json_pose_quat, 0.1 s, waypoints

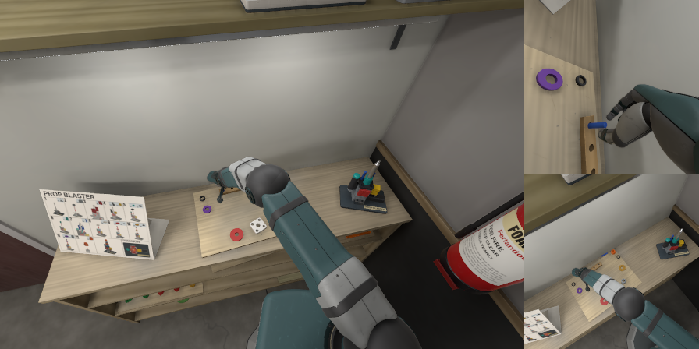R 593 490 73, 33 -13 -94, 37 93 0, 11, tips 15 28 124, 16 65 125, 6 43 74. Base. Head 11 51. Camera 15 188 927, 61 12 -78, 19 -98 0
{"arm": {"position": [0.593, 0.490, 0.073], "rotation": [0.176, 0.186, 0.966, -0.035], "gripper": 0.011, "thumb": [0.015, 0.028, 0.124], "index": [0.016, 0.065, 0.125], "middle": [0.006, 0.043, 0.074]}, "base": [0.000, 0.000, 0.000], "head": [0.189, 0.895]}

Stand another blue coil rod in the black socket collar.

{"arm": {"position": [0.593, 0.490, 0.064], "rotation": [0.177, 0.193, 0.964, -0.034], "gripper": 0.009, "thumb": [0.015, 0.031, 0.124], "index": [0.016, 0.063, 0.125], "middle": [0.007, 0.042, 0.073]}, "base": [0.000, 0.000, -0.001], "head": [0.178, 0.893]}
